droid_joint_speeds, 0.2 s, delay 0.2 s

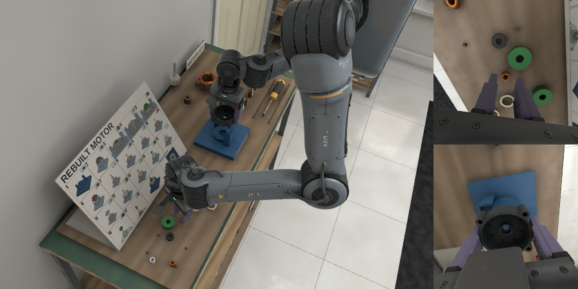R joints -1 7 -57 98 44 -94 102, 280 -3 130, 0 -1 -100, -100 -3 0, 76. L joints -25 6 20 100 -49 -73 -85, 246 346 59, 0 0 -100, 90 -43 0, 29. Torso joints 651. Base. Camera -37 849 1087, 23 -59 -78, -90 -44 6

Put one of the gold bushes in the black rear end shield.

[0.01, 0.00, 0.00, 0.00, 0.00, -0.01, 0.00, 0.31, 0.01, 0.00, 0.00, 0.00, 0.00, 0.00, 0.00, 0.70, 0.000, 0.000, 0.000, 0.00]
